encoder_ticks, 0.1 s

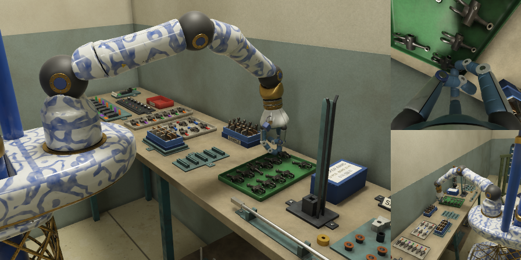R joints 27 69 29 64 -44 53 -78, 653 -156 25, 5 -13 -99, 2 99 -13, 14, tips 0 29 102, 7 2 143, -9 2 143. Torso joints 523. Base. Camera -178 -898 539, 53 77 -37, 81 -58 -4
2354,2831,2383,2778,1551,2656,1164,14,0,29,102,7,2,143,-9,2,143,523,0,0,2048

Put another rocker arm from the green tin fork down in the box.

2361,2794,2401,2789,1570,2702,1132,0,0,29,103,-2,2,138,0,2,139,523,0,0,2048
